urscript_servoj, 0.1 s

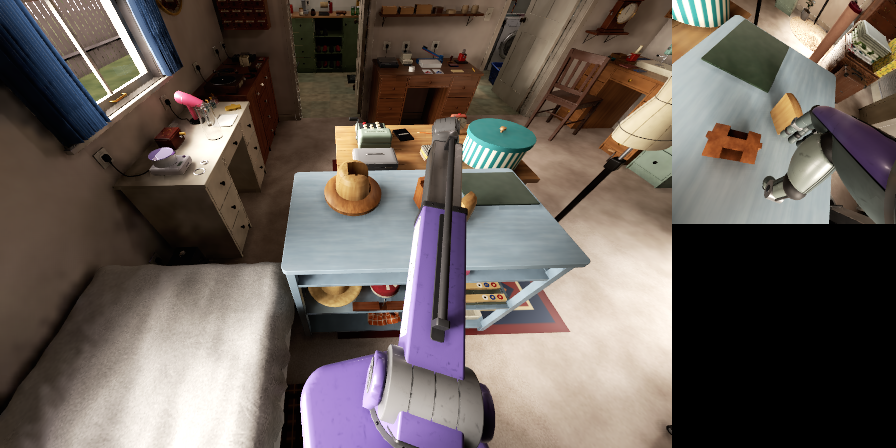R joints 28 101 199 -20 -93 84, 653 -376 185, 20 22 -95, -35 -90 -28, 63, tips 15 9 122, 21 86 123, 4 86 123, -12 87 120, -27 87 105. Torso joints 626. Base. Head -12 49. Camera 30 149 755, 65 -13 -75, -20 -98 0
servoj([0.4846, 1.7626, 0.199, -0.3553, -1.6270, 1.4581])
rq_move(84)
set_thumb([0.015, 0.009, 0.122])
set_index([0.021, 0.086, 0.123])
set_middle([0.004, 0.086, 0.123])
set_ring([-0.012, 0.087, 0.120])
set_little([-0.027, 0.087, 0.105])
set_torso([0.626])
set_base([0.000, 0.000, 0.0000])
set_head([-0.2014, 0.8486])

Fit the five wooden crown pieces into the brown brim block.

servoj([0.4879, 1.7420, 0.203, -0.5210, -1.6557, 1.6887])
set_index([0.021, 0.087, 0.123])
set_ring([-0.012, 0.086, 0.120])
set_little([-0.027, 0.088, 0.105])
set_base([0.000, 0.000, -0.0001])
